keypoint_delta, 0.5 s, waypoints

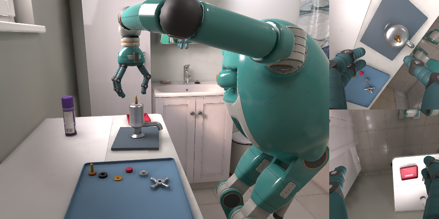R 82 45 1287, 0 100 0, 9 0 -100, 126, tips 0 -75 146, 12 74 147, -12 74 147. L -110 182 864, 0 100 0, 85 0 53, 65, tips 0 42 146, 12 -39 147, -12 -40 147. Base. Camera 374, 0 28 96, 100 0 0

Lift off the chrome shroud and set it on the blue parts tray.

R500500500 L509498538503500481495500518t500499500i500498500m500498500
